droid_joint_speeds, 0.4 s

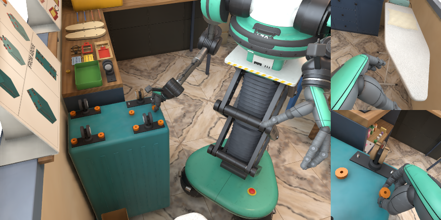R joints -23 13 -1 115 -26 -103 135, 243 -379 725, 21 -16 -96, -60 -80 1, 11, tips 15 29 124, 15 65 125, 7 45 63, -10 43 56, -22 42 50. L joints 70 65 -57 135 -136 97 -34, 483 211 1109, 59 -40 -70, -36 -91 21, 96, tips 15 12 123, 21 -106 124, 4 -106 125, -13 -107 122, -28 -104 102. Torso joints 299. Base. Camera 944 232 1568, -58 -45 -68, -60 80 -2

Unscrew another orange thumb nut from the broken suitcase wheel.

[0.00, 0.00, 0.00, 0.00, 0.00, 0.00, 0.00, 0.83, 0.000, -0.011, 0.000, 0.000, 0.011, 0.001, 0.000, 0.000, 0.000, 0.000, 0.000, 0.000, 0.000, 0.000, 0.000, 0.00, 0.00, 0.00, 0.00, 0.00, 0.00, 0.00, 0.00, 0.000, 0.000, 0.000, 0.000, 0.000, 0.000, 0.000, 0.000, 0.000, 0.000, 0.000, 0.000, 0.000, 0.000, 0.000, 0.000, 0.000, 0.000, 0.000]
